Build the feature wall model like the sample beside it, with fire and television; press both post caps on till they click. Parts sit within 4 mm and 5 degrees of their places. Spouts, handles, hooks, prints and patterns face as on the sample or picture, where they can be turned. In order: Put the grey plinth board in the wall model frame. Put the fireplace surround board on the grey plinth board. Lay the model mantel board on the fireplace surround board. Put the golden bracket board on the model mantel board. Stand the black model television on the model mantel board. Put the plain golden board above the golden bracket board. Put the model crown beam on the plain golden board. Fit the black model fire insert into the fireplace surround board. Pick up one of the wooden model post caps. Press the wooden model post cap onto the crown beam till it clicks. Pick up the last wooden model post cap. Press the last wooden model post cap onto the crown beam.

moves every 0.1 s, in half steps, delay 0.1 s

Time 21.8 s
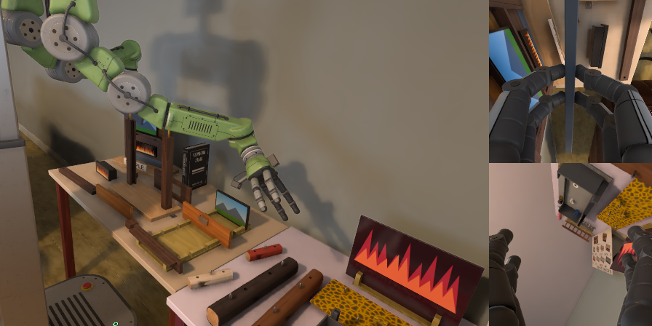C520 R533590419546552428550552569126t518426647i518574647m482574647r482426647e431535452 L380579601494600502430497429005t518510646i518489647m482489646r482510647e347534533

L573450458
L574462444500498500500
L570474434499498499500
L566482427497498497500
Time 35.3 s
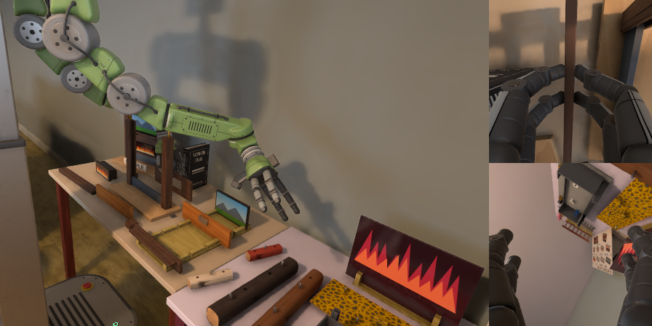C520 R533590419546552428550552569126t518426647i518574647m482574647r482426647e431535452 L439630552525596490433509426005t518509646i518488646m482489646r482510646e360540526

L499486499
hold
L497498500
hold
L497496500
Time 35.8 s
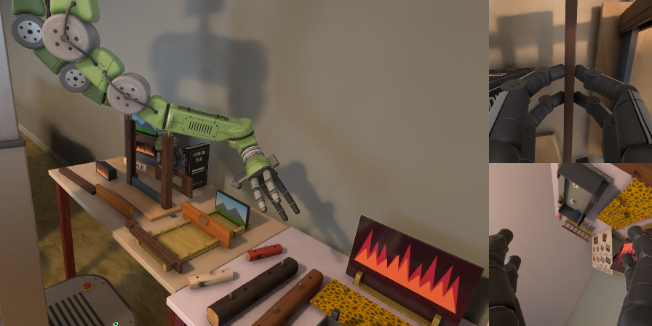C520 R533590419546552428550552569126t518426647i518574647m482574647r482426647e431535452 L440628552525596490433509426005t518509646i518488646m482489646r482510646e359540526

L497484500
L494468500
L489446500
L484426498499500501500
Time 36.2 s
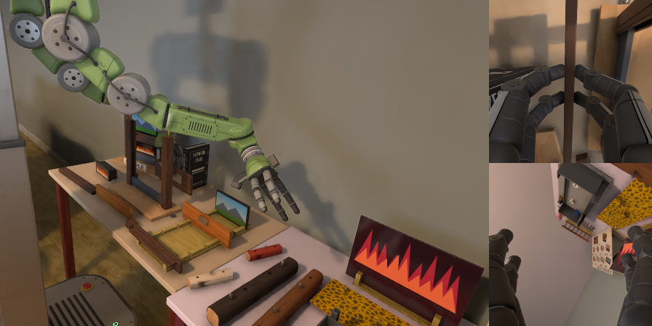C520 R533590419546552428550552569126t518426647i518574647m482574647r482426647e431535452 L439623552525596490433509426005t518509646i518488646m482489646r482510646e358540525

L482414498
L479406498499500501500
L479402498
L479402498497500503500
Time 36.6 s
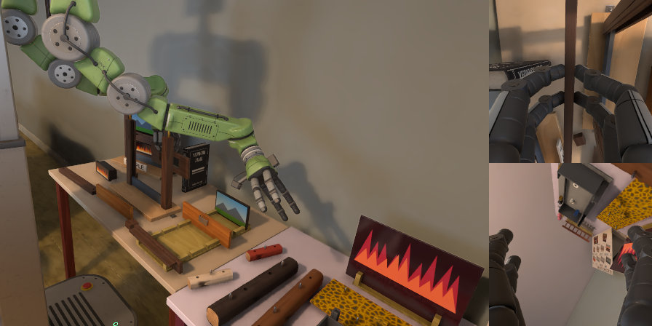C520 R533590419546552428550552569126t518426647i518574647m482574647r482426647e431535452 L435604551524596489434509426005t518509646i518488646m482489646r482510646e352537523

L479400498
L477400497
L477402497499502501500
L476402498497502503500
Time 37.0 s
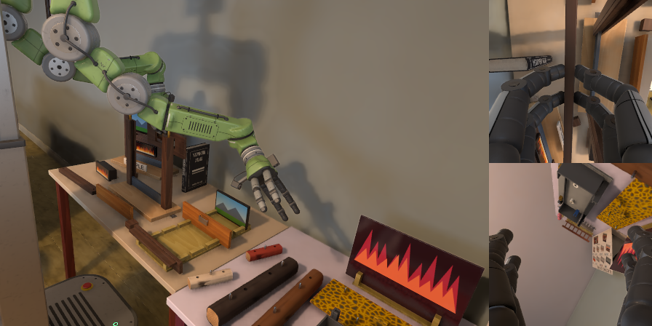C520 R533590419546552428550552569126t518426647i518574647m482574647r482426647e431535452 L431583551524597489433507426005t518509646i518488646m482489646r482510646e349532521

L477402499e503474503
Re500502500 L476406498e500470503
L471424489500502500500
L465448478
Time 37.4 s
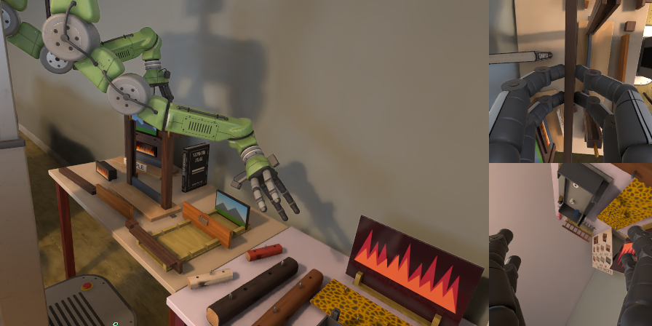C520 R533590419546552428550552569126t518426647i518574647m482574647r482426647e431536452 L426563550523597488433507426005t518509646i518488646m482489646r482510646e348526521

L461474468
L461492462500500500500
L468500467
L478502480
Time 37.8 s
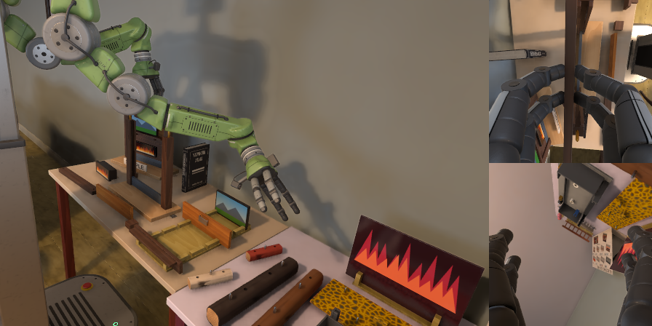C520 R533590419546552428550552569126t518426647i518574647m482574647r482426647e431536452 L418559543523597488433507427005t518509646i518488646m482489646r482510646e340523517

L488502490
hold
hold
hold
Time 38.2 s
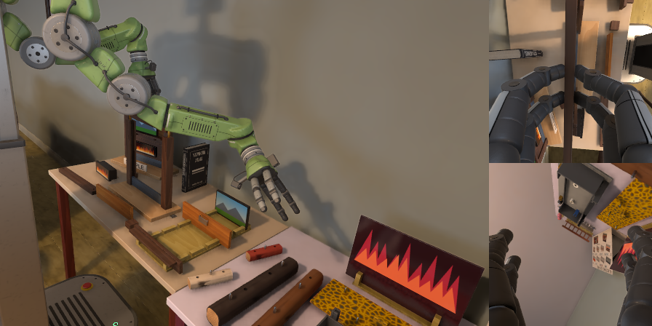C520 R533590419546552428550552569126t518426647i518574647m482574647r482426647e431536452 L417559542523597488433507427005t518509646i518488646m482489646r482510646e337523515

hold
hold
hold
L496500498
hold
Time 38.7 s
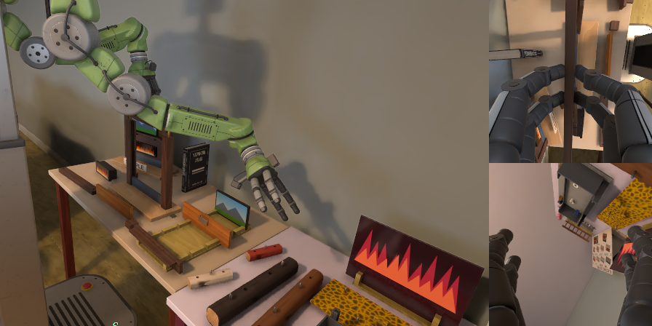C520 R533590419546552428550552569126t518426647i518574647m482574647r482426647e431536452 L416559541523597488433507427005t518509646i518488646m482489646r482510646e337523515

hold
hold
L499504499
L499512499
L497516500
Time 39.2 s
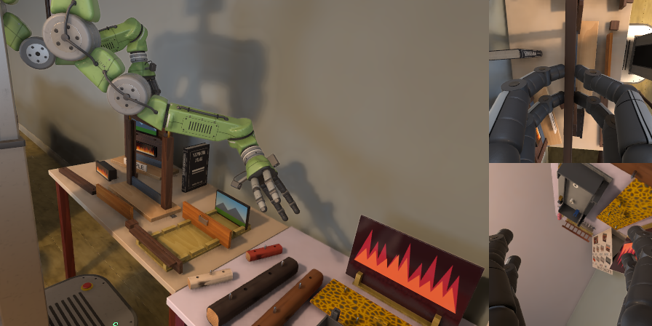C520 R533590419546552428550552569126t518426647i518574647m482574647r482426647e431536452 L416561541523597488433507427005t518509646i518488646m482489646r482510646e337523515

L497516500
L497514500
L499512499
hold
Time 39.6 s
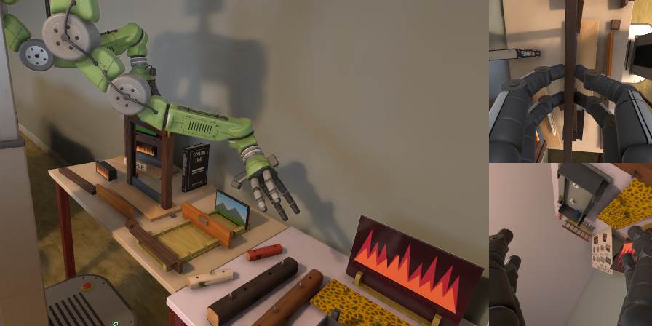C520 R533590419546552428550552569126t518426647i518574647m482574647r482426647e431536452 L416564541523597488433507427005t518509646i518488646m482489646r482510646e336524515

L497502500
hold
hold
L499510499
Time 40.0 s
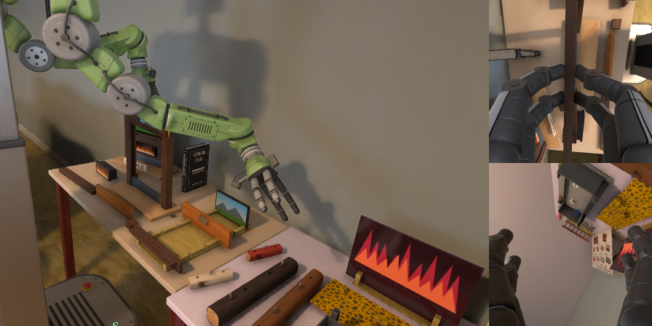C520 R533590419546552428550552569126t518426647i518574647m482574647r482426647e431536452 L416565541523597488432507427005t518509646i518488646m482489646r482510646e336525515

L499526499
L497548500
L497564500
L497576500i500530483m500531482r500470483
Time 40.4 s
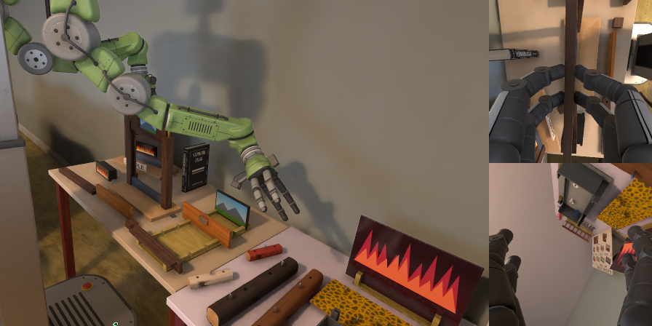C520 R533590419546552428550552569126t518426647i518574647m482574647r482426647e431536452 L417573541523597488432507427005t518509646i518488646m482489646r482510646e335527514

Re500498500 L496582498e493534496
L496584498
L497584500
L497584500
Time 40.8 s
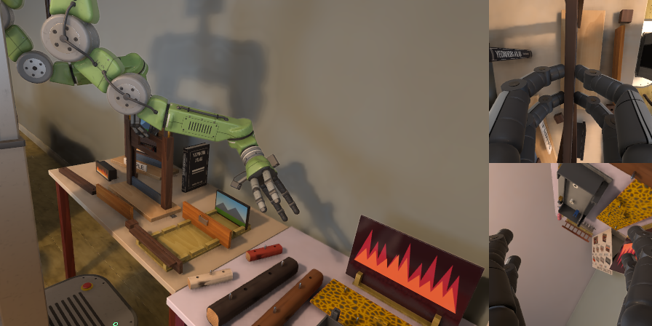C520 R533590419546552428550552570126t518426647i518574647m482574647r482426647e431536452 L417591541523597488432506427005t518509646i518488646m482489646r482510646e334534514

L496586498
L496584498
L497580500
L497570500
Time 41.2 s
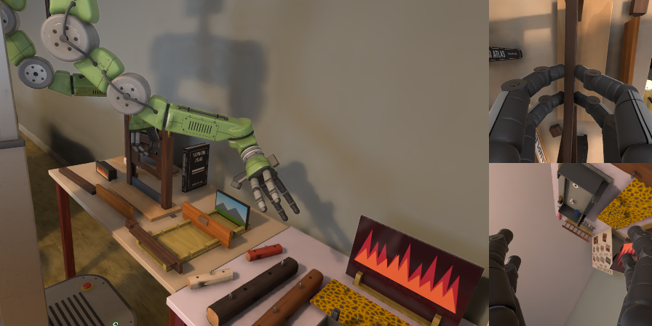C520 R533590419546552428550552570126t518426647i518574647m482574647r482426647e431535452 L417612541522597488432506427005t518509646i518488646m482489646r482510646e335539514

L497556500
L496542498
L496530498
L497522500
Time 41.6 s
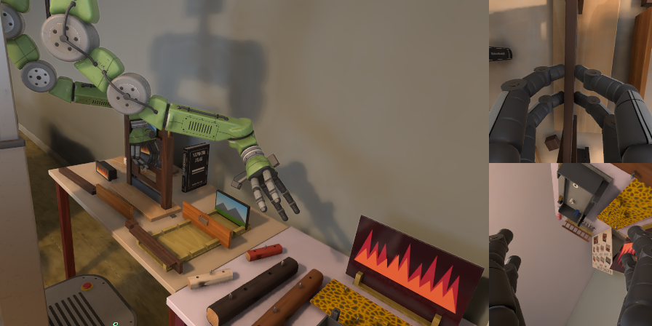C520 R533590419546552428550552569126t518426647i518574647m482574647r482426647e431535452 L417621541523597488432507427005t518509646i518488646m482489646r482510646e336541515

L497516500
L499508499
hold
hold
